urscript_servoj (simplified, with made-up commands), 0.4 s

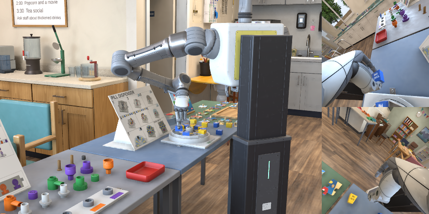R joints 80 50 -97 94 -81 100 14, 486 -238 203, 0 0 -100, -72 -69 0, 35, tips 13 15 134, 16 86 135, 7 47 80, -11 43 71. L joints 55 56 -93 126 -94 87 57, 235 242 119, 0 -1 -100, 91 -42 0, 18, tips 15 -27 134, 17 -72 135, 7 -48 68, -11 -46 60. Torso joints 823. Base. Camera -1527 1078 600, 90 -38 -20, -39 -92 0
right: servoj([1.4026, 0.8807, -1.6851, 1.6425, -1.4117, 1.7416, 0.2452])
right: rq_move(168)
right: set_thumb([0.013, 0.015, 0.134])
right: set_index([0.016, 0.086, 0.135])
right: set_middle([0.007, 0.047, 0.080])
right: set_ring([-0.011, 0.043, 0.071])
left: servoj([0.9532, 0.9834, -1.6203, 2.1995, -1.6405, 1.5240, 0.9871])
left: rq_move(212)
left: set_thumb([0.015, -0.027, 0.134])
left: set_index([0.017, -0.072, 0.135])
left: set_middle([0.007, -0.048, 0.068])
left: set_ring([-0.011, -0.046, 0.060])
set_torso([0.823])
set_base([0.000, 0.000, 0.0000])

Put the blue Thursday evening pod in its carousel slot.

right: servoj([1.4023, 0.8823, -1.6847, 1.6439, -1.4114, 1.7409, 0.2447])
right: set_ring([-0.011, 0.044, 0.071])
left: servoj([1.1978, 0.6400, -1.8051, 2.1624, -1.7721, 1.7203, 0.6241])
left: rq_move(249)
left: set_thumb([0.015, -0.038, 0.131])
left: set_index([0.018, -0.061, 0.132])
left: set_middle([0.007, -0.048, 0.069])
left: set_ring([-0.011, -0.046, 0.061])
set_base([0.000, 0.000, -0.0002])
